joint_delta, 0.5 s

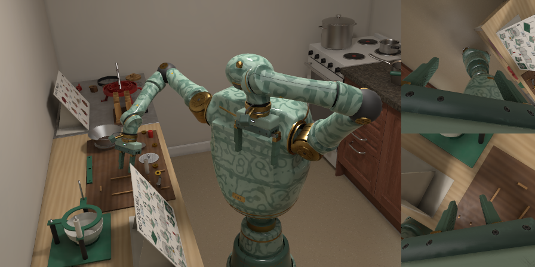R joints 62 115 -81 127 -109 52 -6, 299 -491 189, 35 5 -94, 14 -99 1, 45. L joints 163 43 -119 102 -88 125 -173, 355 233 545, 7 0 -100, 0 -100 0, 110. Torso joints 385. Base. Camera 1199 847 1168, -63 -62 -47, -67 74 -6

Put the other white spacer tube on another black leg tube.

R501535332481482340516500 L499502500503500498502500 T501 B500500500
